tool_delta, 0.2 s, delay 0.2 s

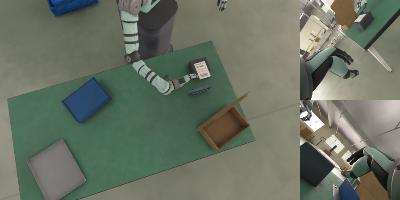R 281 1156 438, 78 57 25, 55 -82 17, 28, tips 13 19 105, 18 60 105, 3 60 105. L 484 1122 948, 2 100 -8, -24 8 97, 27, tips 13 -19 104, 17 -59 105, 4 -59 105. Base. Camera 1259, 0 97 25, 100 0 0

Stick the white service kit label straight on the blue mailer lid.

R499500540500500500501t500499499i500500500m500500500 L500500500500500500499t500500500i500500500m500501500 B500500500
